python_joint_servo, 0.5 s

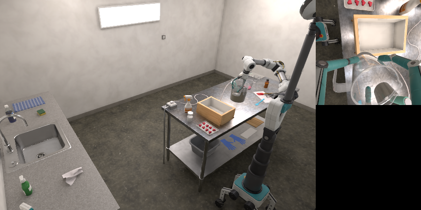R joints 116 49 -90 111 -81 96 -83, 465 -160 1280, 26 -2 -97, 79 -57 22, 76, tips 0 -32 200, 31 16 200, -58 33 200. Torso joints 484. Base. Camera -443 1621 2236, 65 -55 -53, -64 -77 0
arm.servo_j([2.026, 0.858, -1.571, 1.942, -1.413, 1.684, -1.445])
arm.gripper.move(0.076)
arm.move_thumb(0.000, -0.032, 0.200)
arm.move_index(0.031, 0.016, 0.200)
arm.move_middle(-0.058, 0.033, 0.200)
torso.move(0.484)
base.move(0.000, 0.000, 0.000)

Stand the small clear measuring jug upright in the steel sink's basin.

arm.servo_j([2.026, 0.863, -1.570, 1.943, -1.413, 1.684, -1.449])
arm.gripper.move(0.061)
arm.move_thumb(0.000, -0.018, 0.197)
arm.move_index(0.014, 0.006, 0.195)
arm.move_middle(-0.038, 0.021, 0.200)
base.move(0.010, 0.153, 0.006)
